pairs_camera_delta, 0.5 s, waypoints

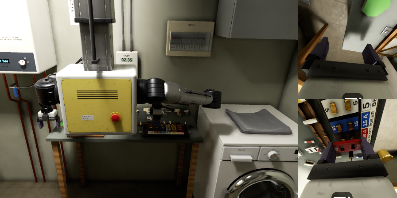R 51 147 1321, -2 93 37, 1 37 -93, 68. L -626 170 1273, -2 93 37, 100 0 6, 94. Base. Camera 698, 2 -93 -37

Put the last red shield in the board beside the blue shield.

R: position x=+1 y=+14 z=+5 rotation rx=-0.1 ry=-0.5 rz=-0.2 grip=-4 | L: position x=+0 y=+0 z=+0 | base forward=+0 left=+0 turn_left=+0.0
